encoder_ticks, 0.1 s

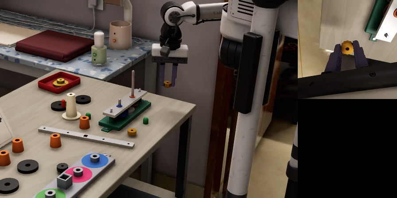R joints 83 95 -91 136 -88 85 -82, 566 -87 90, 1 0 -100, 71 70 1, 24. Torso joints 628. Base. Camera -397 1015 716, 62 -66 -43, -71 -70 4
2994,3128,1011,3594,1051,3018,1117,24,628,0,0,2048

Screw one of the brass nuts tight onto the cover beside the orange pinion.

2974,3134,1029,3581,1069,3027,1017,0,628,0,0,2048
